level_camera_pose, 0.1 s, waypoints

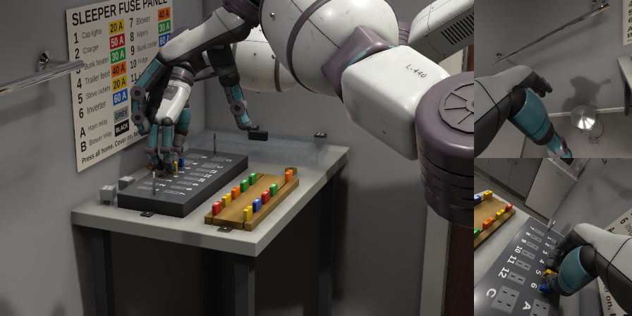R -146 533 1598, -3 100 -4, -46 -5 -89, 13, tips 21 43 152, 34 76 154, 8 76 154. L -63 307 1111, 0 100 0, 100 0 1, 119, tips 21 13 152, 30 -130 154, 6 -130 154. Base. Camera 1408, 0 31 95, 100 1 0
R464633649497600496454495411013t500500500i500500500m500500500 L484577528500600500600500501119t500500500i500500500m500500500 B500500500

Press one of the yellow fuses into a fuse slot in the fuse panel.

R464631649498600496455495411025t500489501i500502500m501502500 B500501500
